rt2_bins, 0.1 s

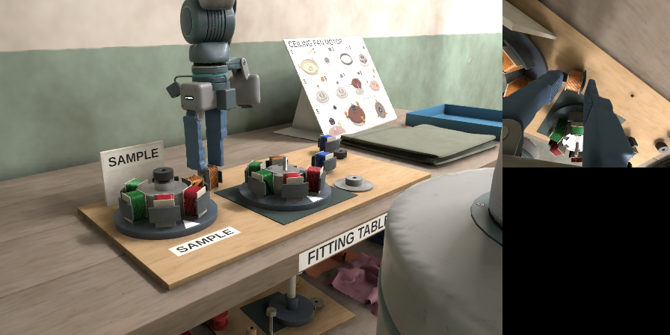R 638 -82 59, -1 0 -100, 33 -95 -1, 39. Camera -17 343 292, 75 -59 -31, -62 -78 -1

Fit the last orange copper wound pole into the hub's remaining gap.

0 128 128 126 128 128 128 143
